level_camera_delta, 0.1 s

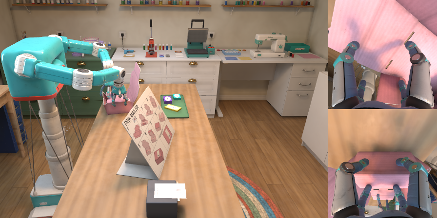R -276 694 1558, -6 97 24, -85 -18 50, 80, tips 0 -46 123, 47 0 123, 0 47 123, -47 0 123. L -374 738 1771, 1 100 0, 100 -1 -1, 125, tips 0 69 123, 69 0 123, 0 -69 123, -69 0 123. Base. Camera 773, 0 43 90, 100 -1 0

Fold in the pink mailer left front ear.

R498513496496500499485t500500500i500500500m500495501r510500500 L503499505500499500500i501500500m500500500r499500500 B500500500
